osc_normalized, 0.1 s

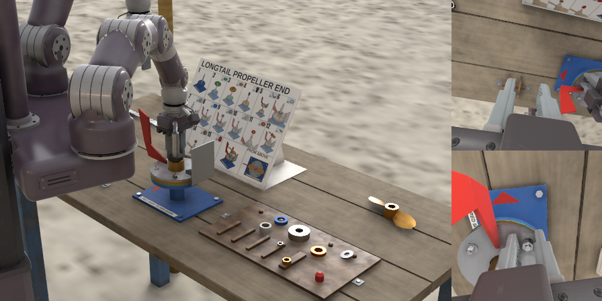R 402 206 105, 0 0 -100, 94 34 0, 22. L 401 414 307, 0 0 -100, 26 -96 0, 30. Base. Camera -368 -1419 945, 45 79 -42, 87 -50 0

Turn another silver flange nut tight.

[0.014, 0.002, -0.001, -0.005, 0.004, -0.336, 0.99, 0.000, 0.000, 0.000, 0.000, 0.000, 0.000, 0.36, 0.000, 0.000, 0.000]
